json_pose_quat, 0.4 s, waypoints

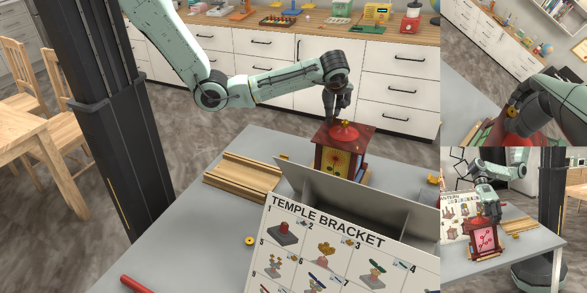R 517 357 200, 2 0 -100, -4 100 0, 30, tips 20 32 148, 31 81 150, 8 81 150, -13 49 80. Base. Camera 744 -626 824, -47 65 -60, 85 51 -11
{"arm": {"position": [0.517, 0.357, 0.200], "rotation": [0.008, -0.018, 1.000, -0.001], "gripper": 0.030, "thumb": [0.020, 0.032, 0.148], "index": [0.031, 0.081, 0.150], "middle": [0.008, 0.081, 0.150], "ring": [-0.013, 0.049, 0.080]}, "base": [0.000, 0.000, 0.000]}

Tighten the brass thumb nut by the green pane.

{"arm": {"position": [0.519, 0.358, 0.199], "rotation": [-0.001, -0.332, 0.943, -0.001], "thumb": [0.020, 0.031, 0.148], "middle": [0.008, 0.080, 0.150], "ring": [-0.013, 0.048, 0.079]}}
